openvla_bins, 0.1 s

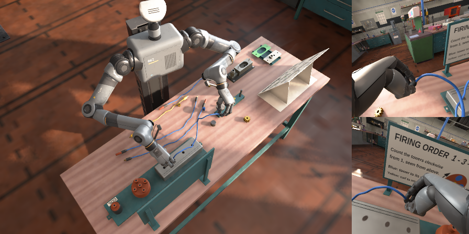R -22 229 1350, 41 47 78, 51 59 -62, 9, tips 14 31 123, 24 56 125, 6 55 124, -14 43 57. L 250 -20 1419, -19 81 55, -71 -51 50, 9, tips 13 -31 123, 24 -57 125, 6 -55 124, -14 -43 56. Base. Camera 2282, -3 -55 -83

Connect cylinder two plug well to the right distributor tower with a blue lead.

110 133 124 135 136 124 0 128 128 128 128 128 128 128 128 128 128 128 128 112 135 130 121 120 132 0 128 128 128 128 128 128 128 128 128 128 128 128 128 128 128
